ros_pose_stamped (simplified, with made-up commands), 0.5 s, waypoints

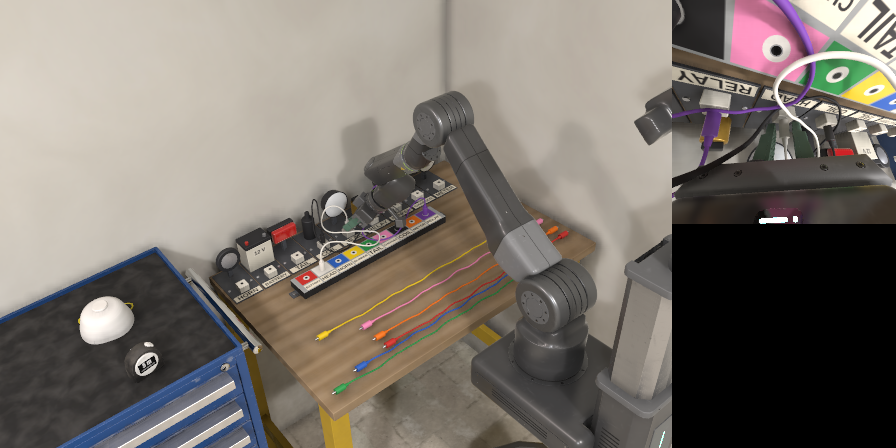R 765 14 45, 59 34 -73, -50 87 0, 23. Base. Camera -547 872 1205, 68 -42 -59, -58 -81 -9
pose: {position: {x: 0.7650, y: 0.0138, z: 0.0449}, orientation: {x: -0.239, y: 0.898, z: 0.097, w: 0.356}}
gripper: {position: 0.0225}
base: {forward: 0.0000, left: 0.0000, turn_left: 0.000}

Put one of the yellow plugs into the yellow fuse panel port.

pose: {position: {x: 0.7595, y: 0.0102, z: 0.0576}, orientation: {x: -0.237, y: 0.901, z: 0.092, w: 0.351}}
gripper: {position: 0.0315}
base: {forward: 0.0001, left: 0.0001, turn_left: 0.000}
